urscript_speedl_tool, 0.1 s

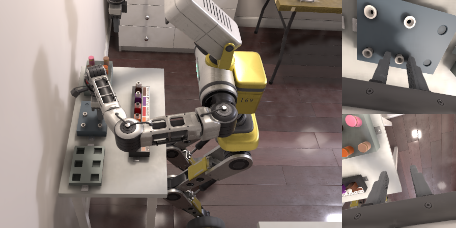R -160 949 1277, 0 100 0, -3 0 100, 40. L -192 1101 915, 0 100 0, -4 0 100, 30. Base. Camera 1153, 6 76 64, 100 -8 0

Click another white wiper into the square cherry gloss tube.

speedl(in_tool([0.000, 0.000, 0.000, 0.00, 0.00, 0.00]), a=5) # right
rq_move(162) # right
speedl(in_tool([0.004, -0.005, 0.003, 0.00, 0.00, 0.04]), a=5) # left
rq_move(255) # left
set_base([0.000, 0.000, 0.00])
